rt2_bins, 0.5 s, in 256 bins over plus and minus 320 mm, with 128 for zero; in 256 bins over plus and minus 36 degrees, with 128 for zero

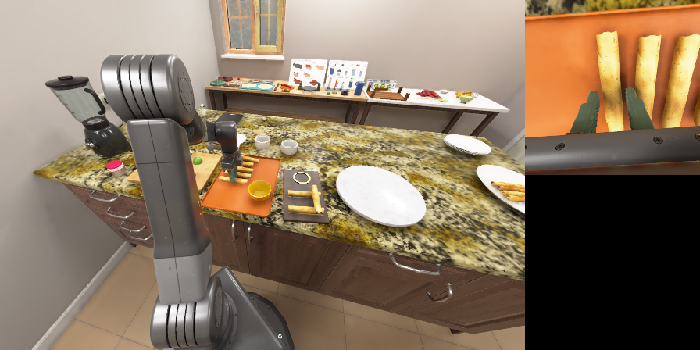R 414 -351 104, 0 0 -100, 61 -79 -1, 32. Base. Head -42 42. Camera -107 -57 643, 55 -50 -67, -67 -74 0

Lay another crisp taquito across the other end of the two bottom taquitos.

0 128 128 125 127 127 128 200 128 128 128 128 128
